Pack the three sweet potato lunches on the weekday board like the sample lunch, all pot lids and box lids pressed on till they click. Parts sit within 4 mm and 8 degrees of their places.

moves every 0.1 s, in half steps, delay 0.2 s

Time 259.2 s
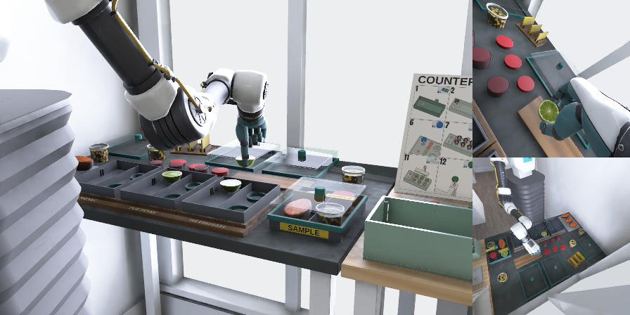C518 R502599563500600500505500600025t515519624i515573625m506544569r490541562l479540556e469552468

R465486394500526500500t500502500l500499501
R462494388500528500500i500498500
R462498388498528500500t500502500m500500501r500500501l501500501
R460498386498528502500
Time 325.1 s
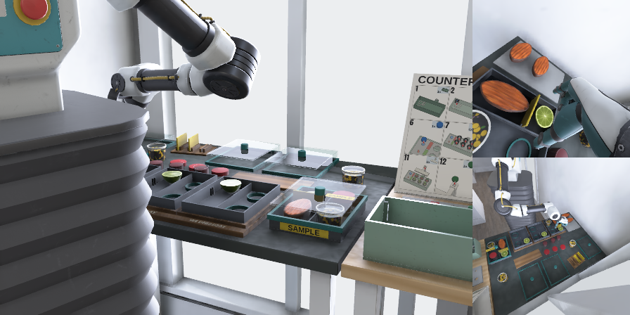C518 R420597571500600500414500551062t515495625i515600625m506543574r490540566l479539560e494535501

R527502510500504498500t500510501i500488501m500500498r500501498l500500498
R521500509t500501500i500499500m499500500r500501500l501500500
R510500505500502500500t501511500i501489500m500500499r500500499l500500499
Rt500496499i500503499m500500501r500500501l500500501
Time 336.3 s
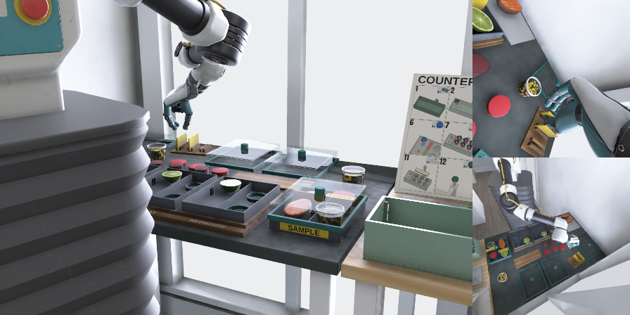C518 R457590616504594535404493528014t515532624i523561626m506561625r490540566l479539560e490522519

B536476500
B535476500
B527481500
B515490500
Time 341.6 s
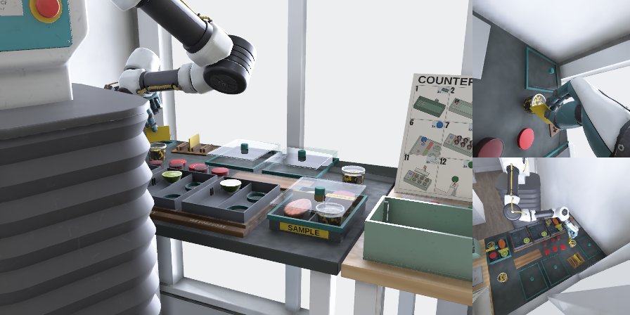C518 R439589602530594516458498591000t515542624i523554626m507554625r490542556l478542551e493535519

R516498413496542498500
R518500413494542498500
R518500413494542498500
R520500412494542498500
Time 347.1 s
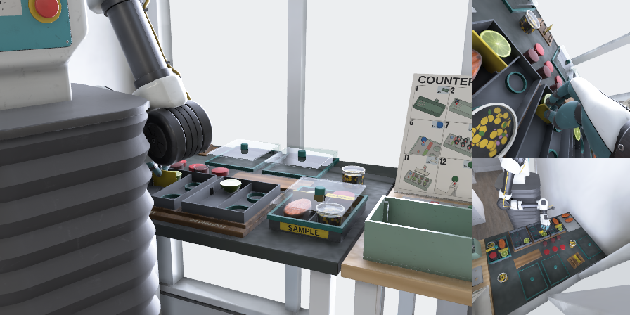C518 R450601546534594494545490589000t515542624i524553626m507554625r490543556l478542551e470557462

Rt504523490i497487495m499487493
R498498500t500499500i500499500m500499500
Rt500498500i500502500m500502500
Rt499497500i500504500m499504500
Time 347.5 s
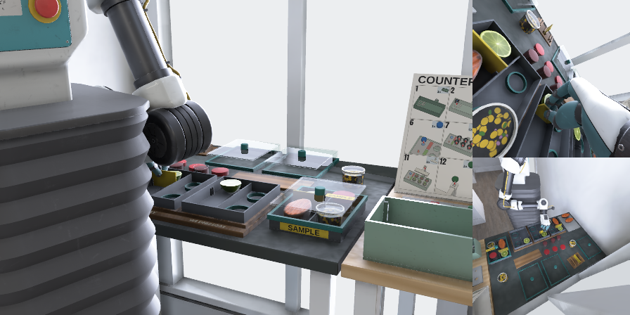C518 R450601546534594493545490589000t515541624i524554626m508554625r490543556l478542551e470557462

Rt500493499i500509499m500508499r500499502l500499501
Rt500492500m499508500r501497503l500500503
Rt500495500i500503500m499503500r500498506l500499504
Rt500499500r500499504
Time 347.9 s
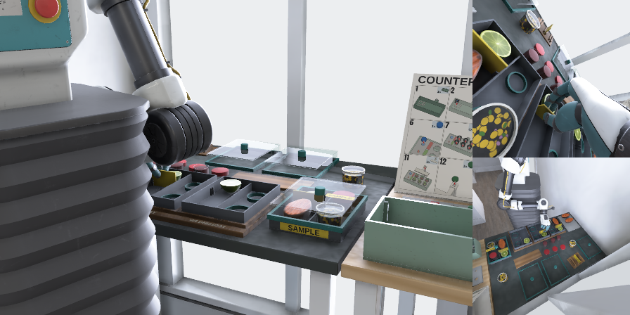C518 R450601546534594493545490589007t515536624i524558626m508559625r490542556l478541551e470557462

R498496500t500501500l501498505
R498494500r500500502l501498503
R498490500r500500502l501499503
R496488500r500500502
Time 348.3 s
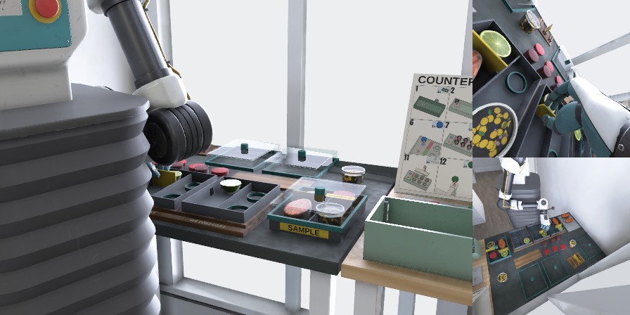C518 R450601546534594493545490589015t515532624i524561626m507562625r490540562l478539557e470557462

R496480500500496500500r500500502
R496470500500490500500r500500502l500500501
R491460509500482500500r500500502
R480454527500474498500
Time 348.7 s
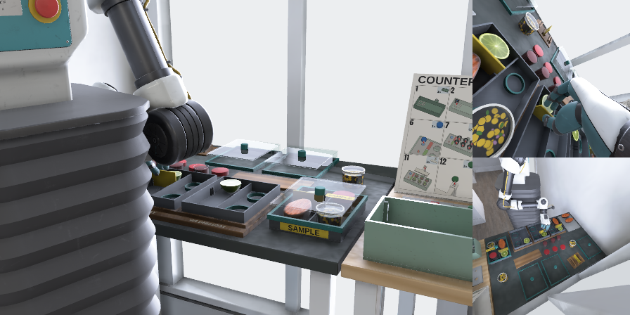C518 R450599546534594494544490589014t515532624i524561626m507562625r490540564l479539559e470557462

R467458550500466498500
R454468567500462500500
R449482576498460500500
R447490580498458500500
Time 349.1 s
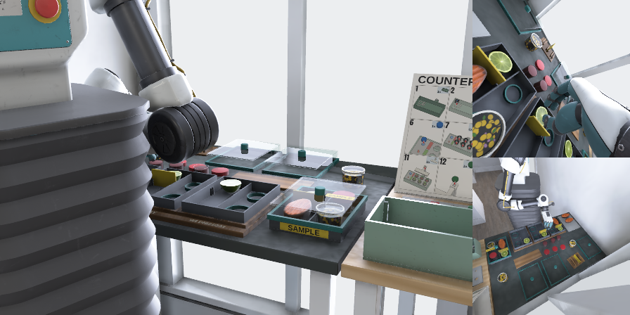C518 R446591552535594500527490596014t515532624i524561626m507562625r490540566l478539560e473557466

R447494580500458500500
R447496580500456500500
R447496580500458500500
R449496580500458500500
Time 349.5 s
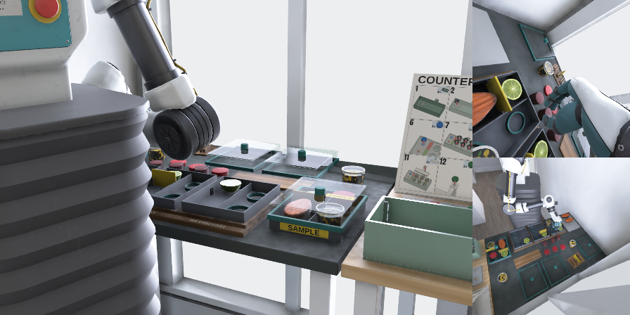C518 R437590568534594509500491600014t515532624i524561626m507562625r490540566l478539560e473559479

R453498581500458500500
R462498587500458500500
R478498590500458500500
R500498590500458502500
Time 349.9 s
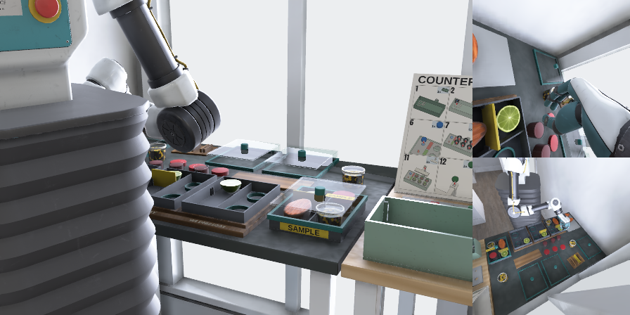C518 R428590582531594516475492597014t515532624i524561626m507562625r490540566l478539560e473559493

R524498587500458502500
R543496581500456500500
R557498572500458500500
R567498566500458500500
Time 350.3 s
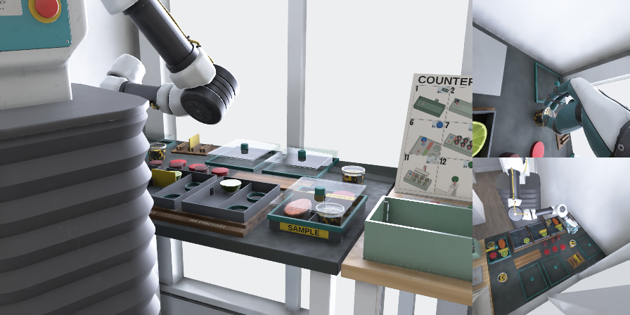C518 R428590601525594524447492584014t515532624i524561626m507562625r490540566l478539560e483549510

R570498561500458500500
R570496559500458500500
R564496554500464500500
R549494543500472500500
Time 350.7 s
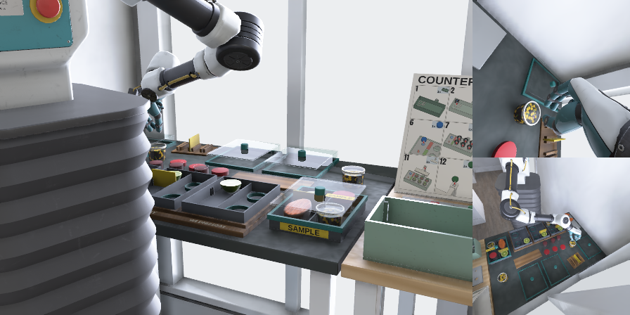C518 R441590615518594530425493566014t515532624i524561626m507562625r490540566l478539560e498524525

R536494532500478500500
R530496524500482500500
R530496524500484500500
R534496524500484498500
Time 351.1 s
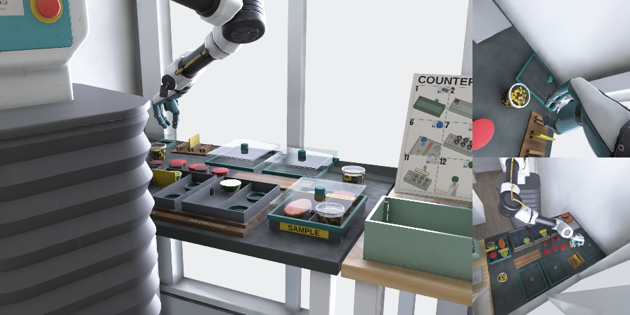C518 R450590623512594533414493551014t515532624i524561626m507562625r490540566l478539560e500511532

R534494526500482498500
R532496524500480500500
R528496524500478500500
R530496526500478500500
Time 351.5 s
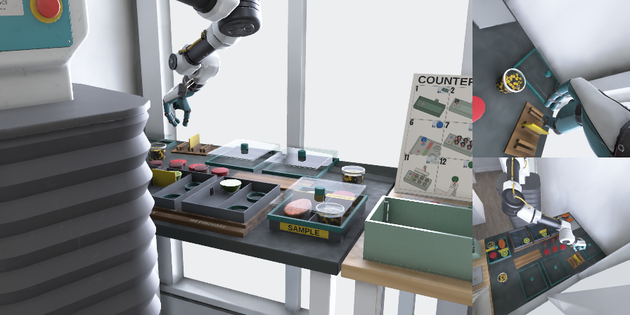C518 R456590628509594534410493543014t515532624i524561626m507562625r490540566l478539560e498508536

R530496526500480500500
R519496517500486500500
R506496506500492500500
hold
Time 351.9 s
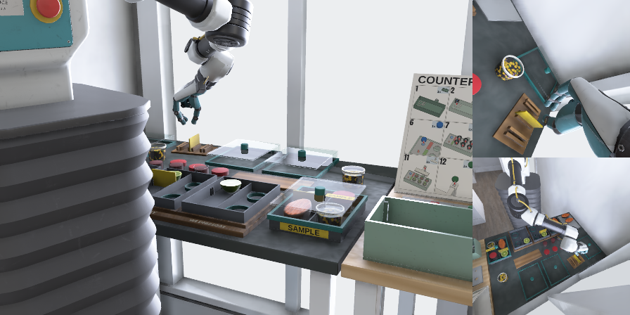C518 R462590635503594535404493529014t515532624i524561626m507562625r490540566l478539560e493514539

R500496496
hold
R500502496500502500500
R502514496500506500500
R502528496500512500500
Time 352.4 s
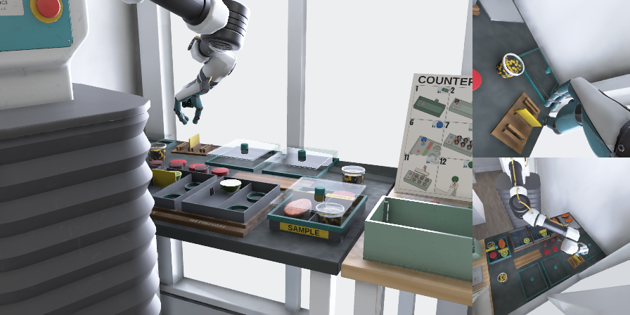C518 R463590635502594535404493526014t515532624i524561626m507562625r490540566l478539560e491516540

R502538496500514498500
R502542496500514500500
R502538496
R500532498
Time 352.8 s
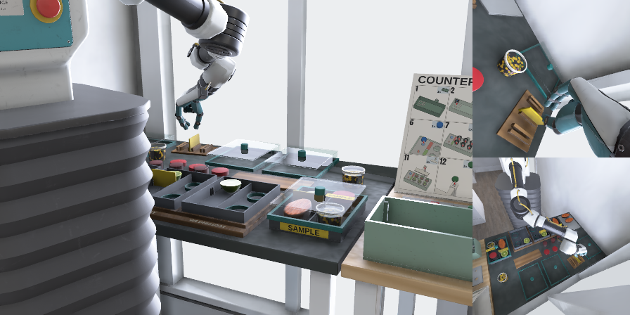C518 R464595635505594534406493532014t515532624i524561626m507562625r490540566l478539560e490520539

R498524496
R498516498
hold
hold
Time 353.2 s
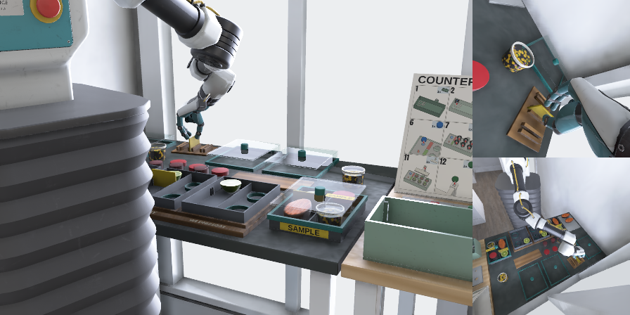C518 R464602635505594534407492536014t515532624i524561626m507562625r490540566l478539560e486526538

hold
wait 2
R498494494
R499494492
hold
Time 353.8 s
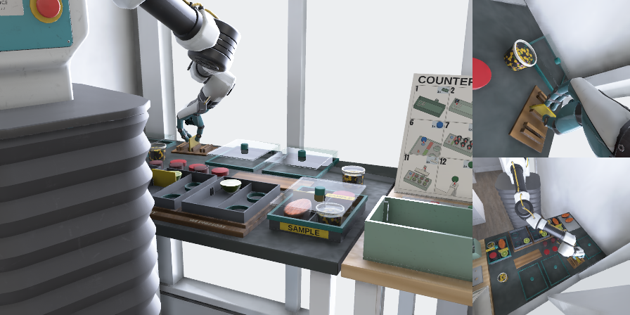C518 R464604635506594534407493535014t515532624i524561626m507562625r490540566l478539560e484527539

R500494496
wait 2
Rt500501501i500497500m500498501
Rt500504501i500494500m500496501
Rm500495500
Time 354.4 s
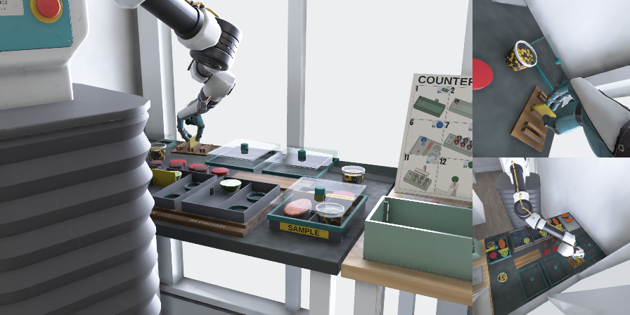C518 R464603634506594534407493536014t515532624i524561626m507562625r490540566l478539560e486526538

Rt500506500i499494500m500494500
Rt500506500i499494500m500494500
Rt500506500m500494500
Rt501514495i498493497m499494497r500500499l501500499
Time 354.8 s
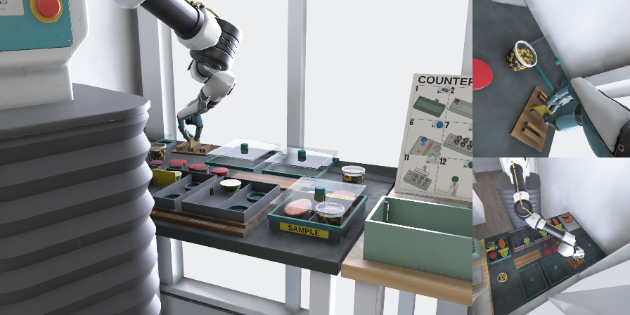C518 R464603634506594534407493535004t515537625i524555626m507556626r490540566l478539560e486526538

Rt504532484i496485492m498487491r500500497l501500497
Rt507545470i494477487m497480485
R498488498t508545469i495476486m498479485r500500497l501500497
R498478498500502498500t507544470i494474486m498477485r500500497l501500497
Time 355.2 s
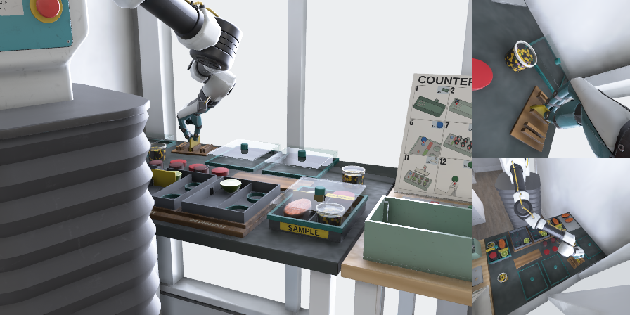C518 R464603634506594534407493535000t515540625i523553626m506553625r490540565l479539559e486526538

R500470498500510498500t507544471r500500497
R500466496498522496500r500500497l500500498
R498466496498532496500r500501497l500500498
R494466496498536496500
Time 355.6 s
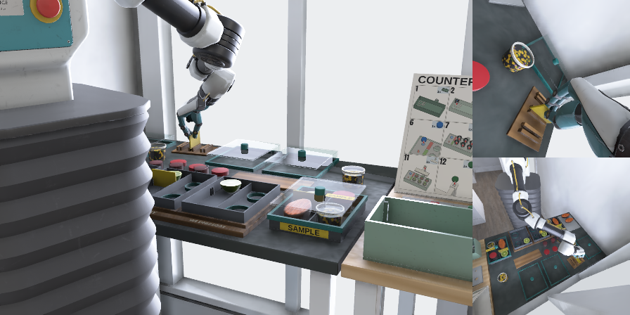C518 R464601634507594534408493537000t515541624i524553626m507553625r490540561l479539555e488524537

R494468498500538496500r500501498l500501498
R494468498498540496500
R492470497498542498500
R489472493498542498500r499501499l500501499
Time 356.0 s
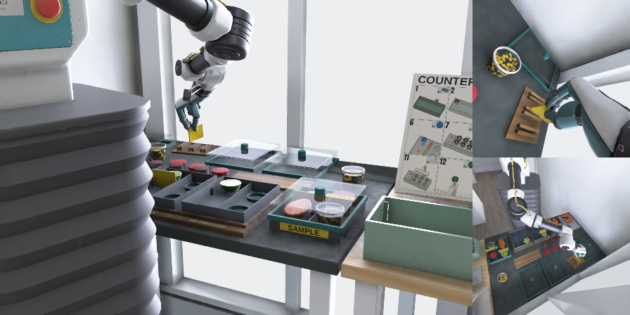C518 R465596634515594530416496554000t515541624i524553626m507553625r490540558l479539553e493520534

R487476487498540498500
R485480483498540496500
R485486479496540496500r500502499l500501500
R482490477496540498500
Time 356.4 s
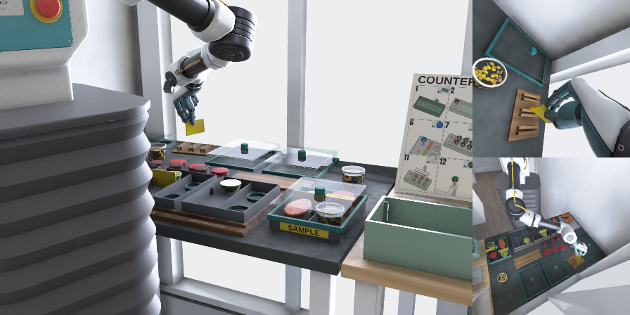C518 R463590633525594523436499577000t515541624i524553626m507553625r490541556l478541551e495521532

R482492477496540498500
R482494477496540498500
R482494477496540498500
R484496477496540498500
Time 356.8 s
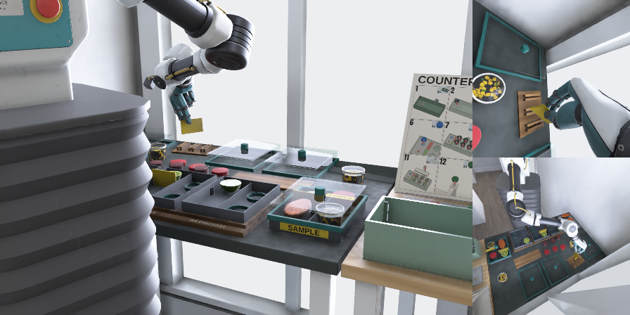C518 R461589629531594513458502591000t515541624i524553626m507553625r490543556l478542551e493526531

R483496479496540498500
R483498479496540498500
R487498483496528498500
R493498490498514498500
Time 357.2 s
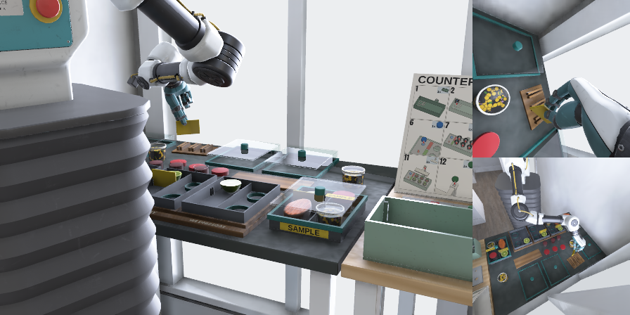C518 R458588624534594501484505599000t515541624i524553626m507553625r490543556l478542551e486535530

hold
hold
R500496498
B500501499
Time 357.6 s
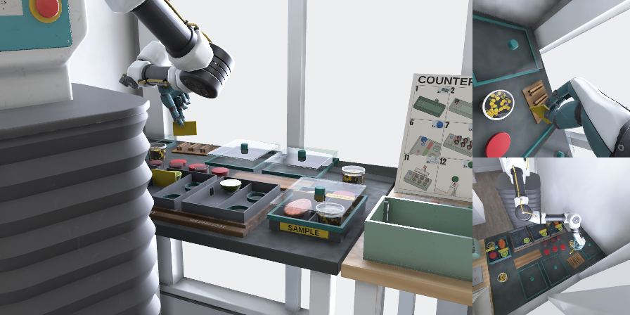C518 R456588622534594495497506600000t515541624i524553626m507553625r490543556l478542551e481539530

B498506492
B495516482
B491527470
B489537459
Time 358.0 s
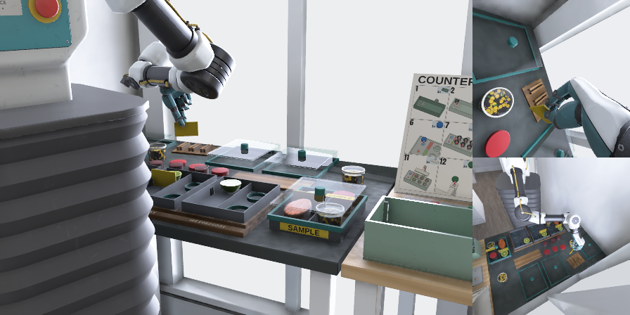C518 R458589621534594494498507600000t515541624i524553626m507553625r490543556l478542551e481539528

B487545449
B485551441
B483556436
B483559434
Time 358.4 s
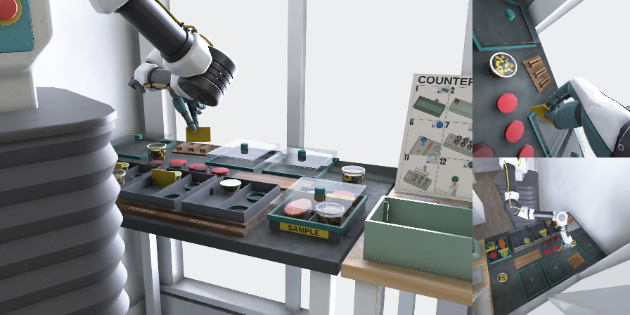C518 R469588598533594491510506599000t515541624i524553626m507553625r490543556l478542551e481539507

B484560433
B484558434
B485554438
B486549444
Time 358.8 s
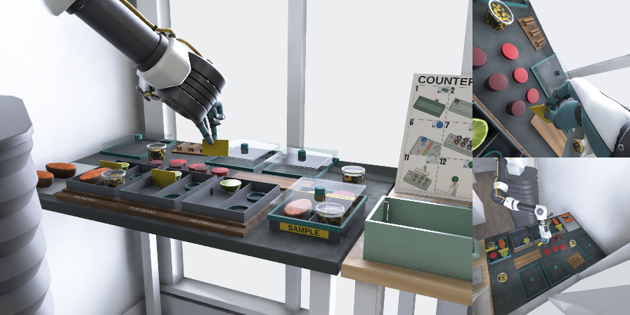C518 R482588562531594485529506596000t515541624i524553626m507553625r490543556l478542551e476539472

B488542451
B489533461
B492523473
B496513486
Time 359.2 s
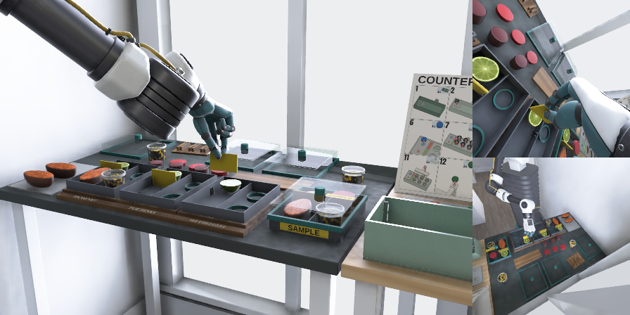C518 R486588535528594480542506591000t515541624i524553626m507553625r490543556l478542551e466539442

hold
hold
hold
hold
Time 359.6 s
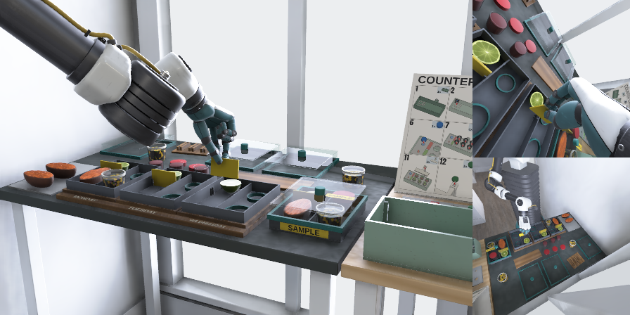C518 R487588526527594479547506588000t515541624i524553626m507553625r490543556l478542551e462539433

hold
hold
hold
hold
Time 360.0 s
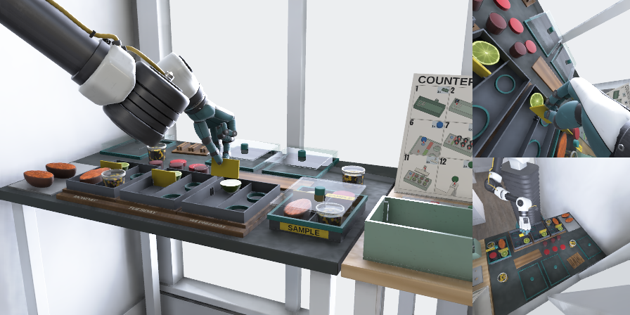C518 R487588526527594479547506588000t515541624i524553626m507553625r490543556l478542551e462539433

hold
hold
hold
R496506500
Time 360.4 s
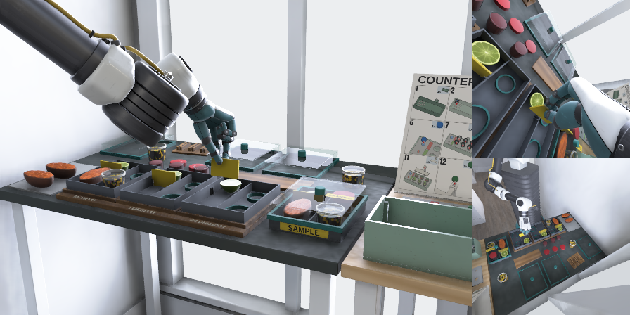C518 R487588526527594479547506588000t515541624i524553626m507553625r490543556l478542551e462539433

R496516502500502500500t508543472i493474485m497478486
R496524504
R496522504500502500500
R496520502
R496514500
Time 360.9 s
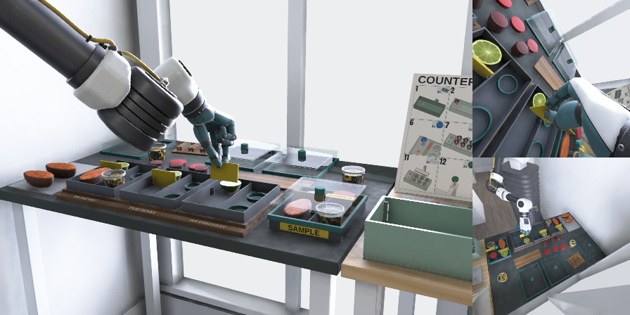C518 R487591526527594479547506588000t515541624i524553626m507553625r490543556l478542551e460542434

R496510500
R494506500
R496504502
R498504500
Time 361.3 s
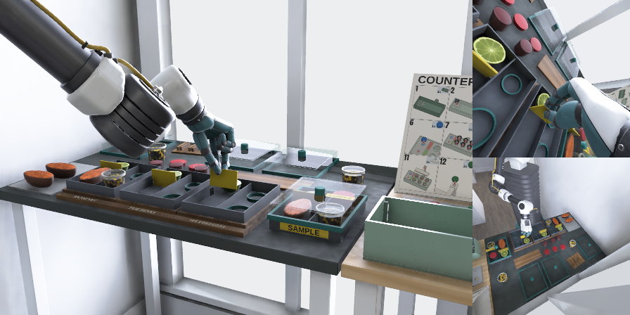C518 R486595527527594478548507588000t515541624i524553626m507553625r490543556l478542551e457544435

hold
R500500502
R500498504
R502498506
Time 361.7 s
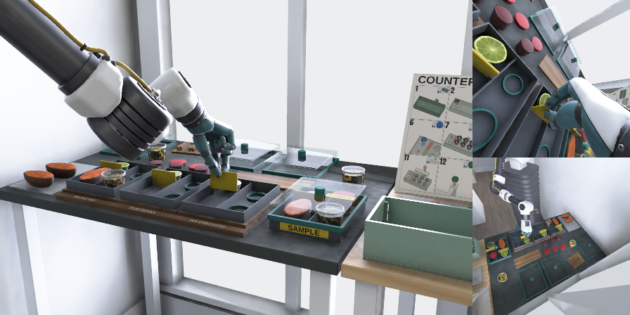C518 R486596527527594478548506588000t515541624i524553626m507553625r490543556l478542551e456545435

R500498506
R500498504502500500500
R498498496508500495500
R493500488514500493500
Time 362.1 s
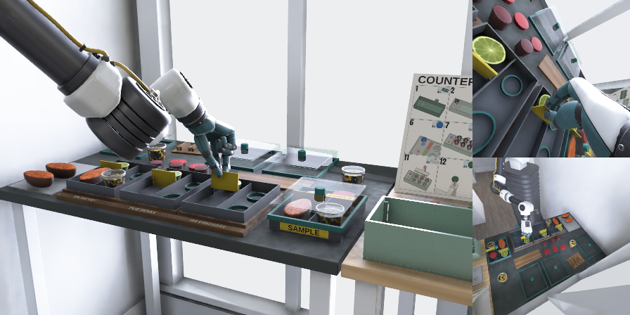C518 R487597528527594478548507588000t515541624i524553625m507553625r490543556l478542551e455545437

R491504487515500491500
R493506486516500493500
R493502492510500495500
hold
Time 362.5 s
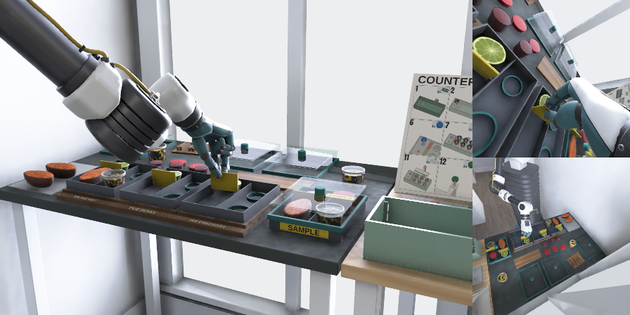C518 R486597527530594484548500588000t515541624i524553626m507553625r490543556l478542551e456546432

hold
R498498500
hold
hold
